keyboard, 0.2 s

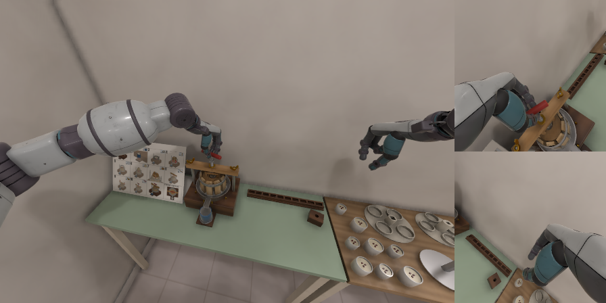R 454 343 392, -1 100 0, 1 0 100, 11, tips 22 36 153, 23 80 155, 8 54 93. L -69 441 552, -2 100 -4, -56 -4 -83, 12, tips 22 -41 153, 34 -74 154, 9 -73 154. Base. Head 6 38. Camera 747, 0 62 79, 100 0 0

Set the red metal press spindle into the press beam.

L> e17 x12
